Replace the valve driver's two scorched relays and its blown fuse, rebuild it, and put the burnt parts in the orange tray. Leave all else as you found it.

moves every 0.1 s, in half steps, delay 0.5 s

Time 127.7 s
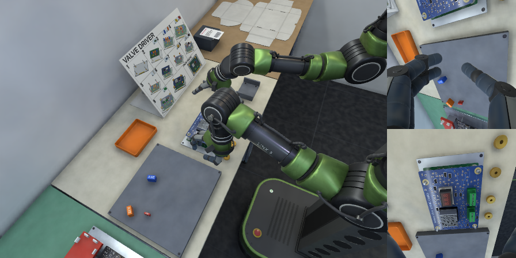C554 R514664401500600500589500454126t500399628i512601629m488601630e616610388 L498658343460588528558547434028t500524645i512478646m488478646e579610288

R476546445t500501501i500499501m500500501
R481542457t500506503i500495503m500495503
R491538472t500499500i500500501m500500501
R496534486t500501501i500499501m500497502
R498528495t500507504i500494503m500493503
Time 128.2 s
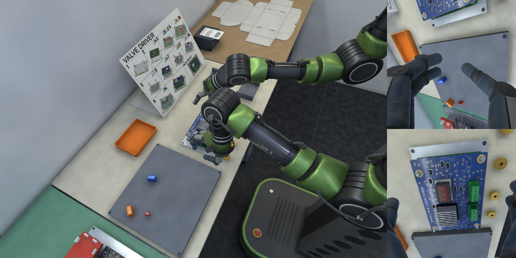C554 R511670394500600500589500454126t500414638i512586639m488585640e612609387 L498658343460588527558547433028t500524645i512478646m488478646e579610288

R503518499t500501500i500498501m500498501
Rt500507503i500493503m500494503
R503502499t500496498i500502499m500503498
hold
Rm500504498
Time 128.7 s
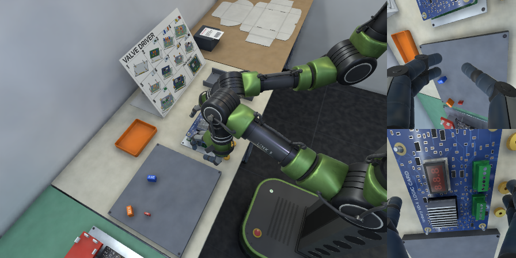C554 R507678386501600500589500454126t500416640i512584641m488583641e607608386 L498658343460588528558547434028t500524645i512478646m488478646e579610288

hold
Rt500507504i500493504m500494504
Rt500511505i500490505m500490505
Ri500490504m500489504
Rt500509502i500491502m500489502
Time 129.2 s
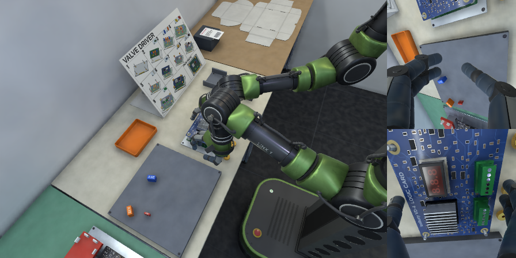C554 R507680386501600500589500454126t500419641i512580642m488580643e607608386 L498658343460588528558547434028t500524645i512478646m488478646e579610288

Rt500502501i500493501m500493501
Rt500507503i500495502m500495502
Rt500522506i500485505m500485505
Rt500537506i500475505m500475505
R502498501t500541505i500470505m500470505
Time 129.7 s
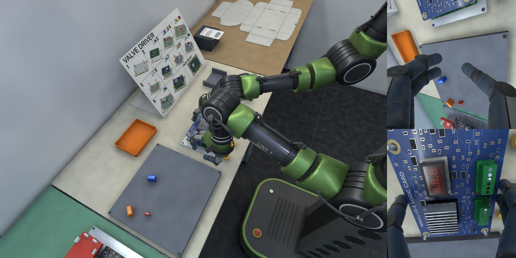C554 R507680386500600500589500454126t500426645i512573646m488572646e607608386 L498658343460588528558547434028t500524645i512478646m488478646e579610288

R500496500i500469505m500469505
R500490500
R500484500m500468505
R500478500
R500472500
R500468500
R502460501
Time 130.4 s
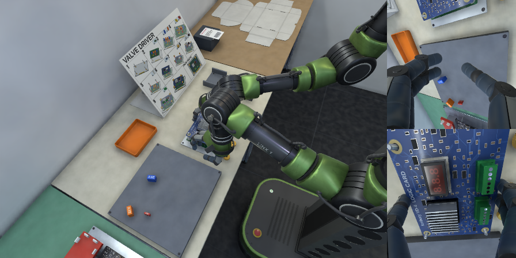C554 R506680386500600500589500454124t500429646i512571647m488571646e607608386 L498658343460588528558547434028t500524645i512478646m488478646e579610288

R502462501
R503472499
R503484499
hold
hold
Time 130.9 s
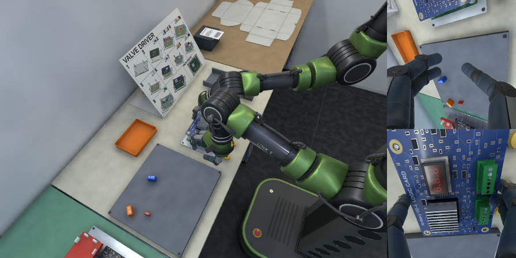C554 R506676386500600500589500454124t500429646i512570647m488570646e607608386 L498658343460588528558547434028t500524645i512478646m488478646e579610288

hold
R515496518500502500500 L500500504488522505500
R531498538500506500500 L496500507476548510500
R553498562500510500500 L493500512461576513500
R564498577499514502500 L491500516450594511500
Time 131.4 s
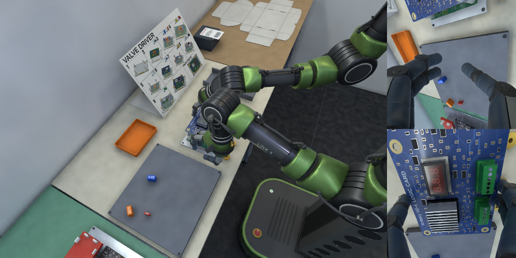C554 R506672386501600500589500454124t500429646i512570647m488570646e608608386 L498658343460588528558547434028t500524645i512478646m488478646e579610288

R573498587501514503500 L488502516447606509500
R576498590502516501500 L488502518447612509500
R576498590502516501500 L488502516450614507500
R576498590502516501500 L488502516453616506500
R576498590502516501500 L488502514456618505500
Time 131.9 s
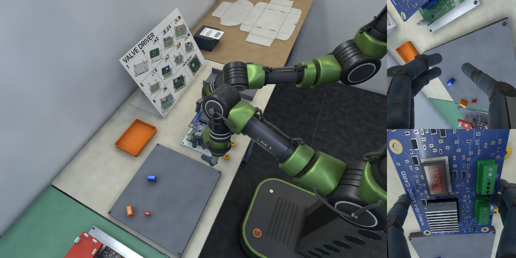C554 R511672392501600500587500451124t500429646i512570647m488570646e611609387 L497658344463589526536540415028t500524645i512478646m488478646e578611289

R576498590502516501500 L488502514460620503500
R576498590500516500500 L488502514462620502500
R576498589500516500500 L488502514466622499500
R574496589502516501500 L488502514470622497500
R574498589503516499500 L487502516473622494500
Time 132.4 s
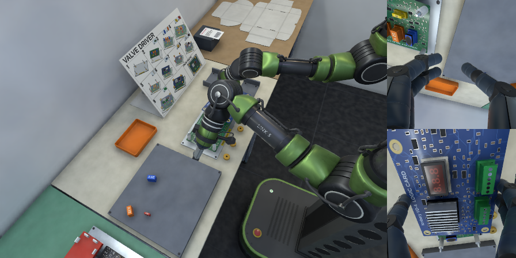C554 R525672410499600500581501442124t500429646i512570647m488570646e624610388 L495659348476595518462508408028t500524645i512478646m488478646e575610292

R576498590503516499500 L485502515477624492500
R573502587503516499500 L485502515482622492500
R560514573502514501500 L484500512486608492500
R548532554 L488500509490588494500
R530548533500506500500 L492498507495558497500
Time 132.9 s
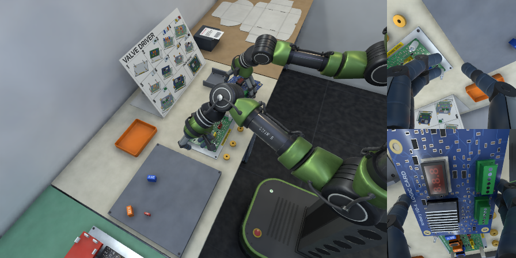C554 R539672428499600500575501433124t500429646i512570647m488570646e633610386 L492660351489599509406493466028t500524645i512478646m488478646e576611291

R516554516
R507548504
R503536499t500537504m500467505
R501526498
R501518498
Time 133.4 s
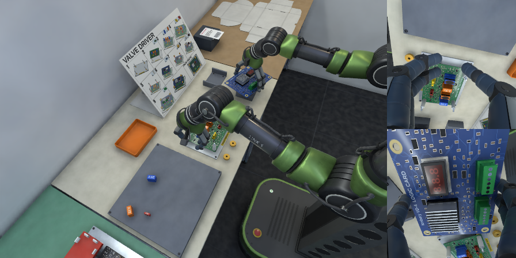C554 R551675443499600501568501427124t500429646i512570647m488570646e636610382 L490660353499600501408499538028t500524645i512478646m488478646e574610292

R501512498502500501500
hold
hold
hold
hold
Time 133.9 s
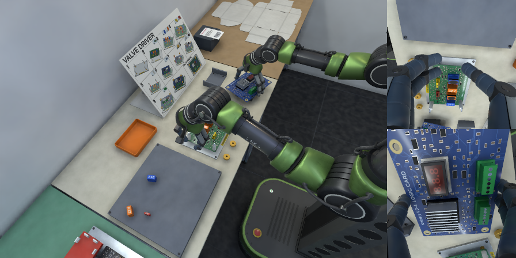C554 R553683445499600500568501426124t500429646i512570647m488570647e635610383 L489660354499600501411499546028t500524645i512478646m488478646e574610292

Rt500518504i500484504m500484504
Rt500501500i500500501m500500501
Rt500499500i500502500m500502500
Rt500498500i500503500m500503500
Rt500497500i500503499m500503499
Rt500492498i500507497m500507497
Rt500490496i500508496m500508496
Ri500507496
